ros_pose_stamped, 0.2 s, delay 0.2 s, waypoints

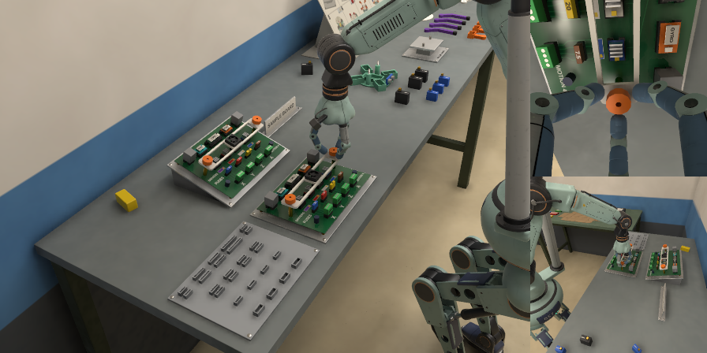R 285 388 69, -1 1 -100, 96 -28 -1, 32, tips 0 -24 147, 20 12 147, -20 12 147. Base. Camera -500 1229 820, 64 -50 -59, -65 -76 -6
pose: {position: {x: 0.2851, y: 0.3881, z: 0.0687}, orientation: {x: -0.801, y: -0.599, z: 0.001, w: 0.005}}
gripper: {position: 0.0318}
thumb: {thumb_x: 0.0000, thumb_y: -0.0242, thumb_z: 0.1467}
index: {index_x: 0.0205, index_y: 0.0120, index_z: 0.1465}
middle: {middle_x: -0.0205, middle_y: 0.0118, middle_z: 0.1467}
base: {forward: 0.0000, left: 0.0000, turn_left: 0.000}

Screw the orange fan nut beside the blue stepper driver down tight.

pose: {position: {x: 0.2847, y: 0.3884, z: 0.0677}, orientation: {x: -0.435, y: -0.901, z: 0.000, w: 0.003}}
gripper: {position: 0.0321}
thumb: {thumb_x: 0.0000, thumb_y: -0.0239, thumb_z: 0.1468}
index: {index_x: 0.0195, index_y: 0.0113, index_z: 0.1460}
middle: {middle_x: -0.0204, middle_y: 0.0118, middle_z: 0.1465}
base: {forward: 0.0001, left: 0.0000, turn_left: 0.000}
